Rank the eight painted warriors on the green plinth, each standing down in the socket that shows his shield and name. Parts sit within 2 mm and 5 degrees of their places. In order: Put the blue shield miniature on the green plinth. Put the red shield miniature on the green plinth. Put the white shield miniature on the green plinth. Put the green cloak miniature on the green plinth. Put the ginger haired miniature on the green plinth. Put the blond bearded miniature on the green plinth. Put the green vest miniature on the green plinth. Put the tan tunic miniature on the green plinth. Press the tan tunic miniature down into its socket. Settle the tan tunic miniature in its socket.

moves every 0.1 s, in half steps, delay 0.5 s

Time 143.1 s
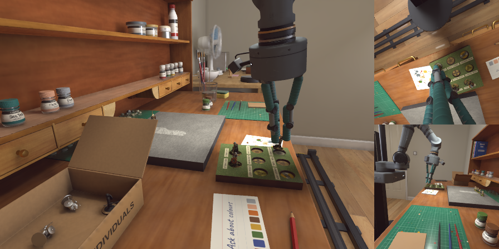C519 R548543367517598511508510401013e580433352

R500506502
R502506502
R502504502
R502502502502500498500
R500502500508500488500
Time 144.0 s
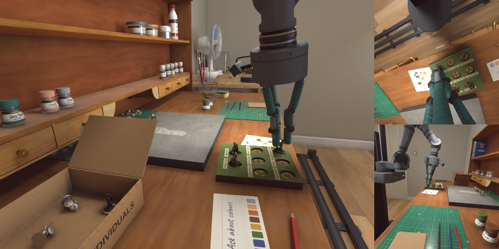C519 R548544367518598511508510401013e579433352

hold
hold
R500502502498500500510
R500502500498500500507
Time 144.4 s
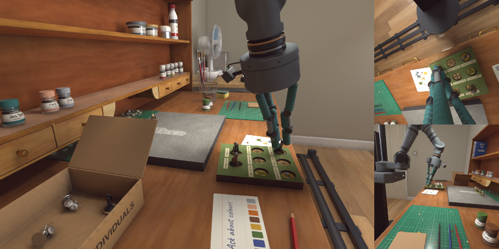C519 R547545366530593519509517402013e568436349

hold
hold
hold
hold
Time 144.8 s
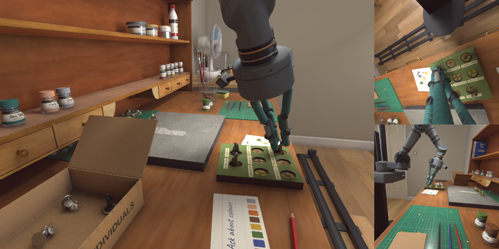C519 R547546366535591523510521403013e563438347

R496488499
R491472494
R480452490
R468442492500496500500
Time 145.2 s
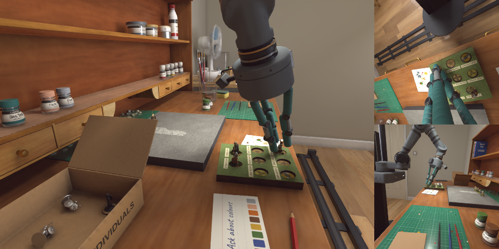C519 R547546366535591522510520402020e564438347

R453456511493480497500
R439476534487460496500
R439492546483444495500
R447500542480432493500
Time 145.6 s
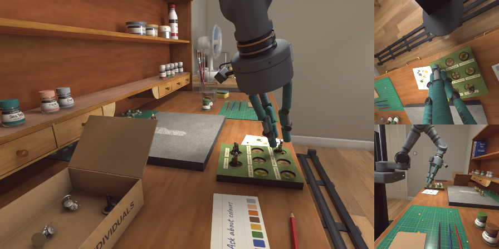C519 R545541365535591522509520402020e565438347

R456502537482426493500
R458502534483424495500
R458502534485426495500
R458502534486426492500
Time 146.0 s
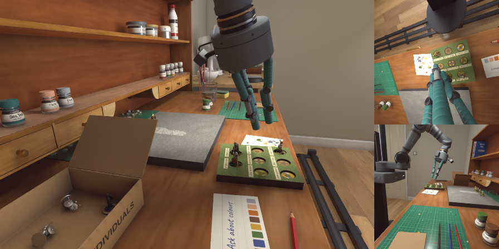C519 R534533369532592523530513406020e564438348

R458500534488424492500
R458500534488424492500
R459500534490424492500
R458502534492424491500
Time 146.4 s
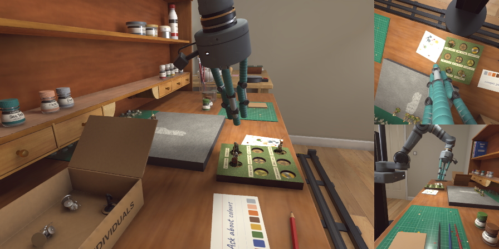C519 R524533377524594526576498435020e560441352

R458502534496424491500
R458500534496424491500
R458500534498426490500
R458500536500424488500
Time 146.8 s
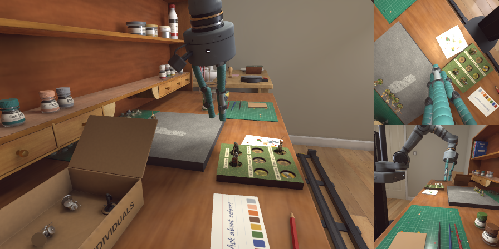C519 R514533385514595529599486495020e558443356

R458500534502424487500
R457500532504424489500
R460500534506424487500
R458500534508426486500
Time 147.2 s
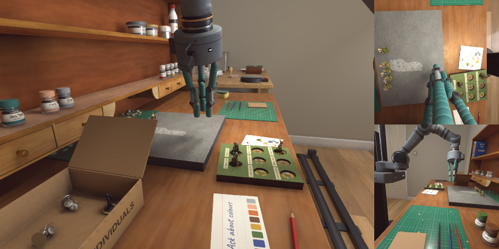C519 R505534392506595531587480544020e556445359

R458500534508426486500
R458500534510426486500
R454500537514426485500
R450500540514428485500
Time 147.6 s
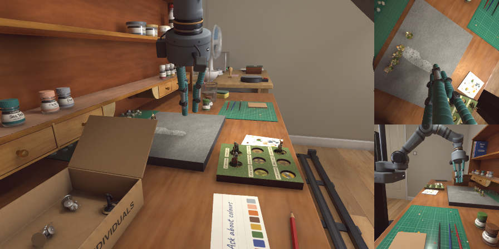C519 R496534400497594534546471584020e554448362

R444500547512442488500
R440500550509460492500
R448502540506478497500
R464500527
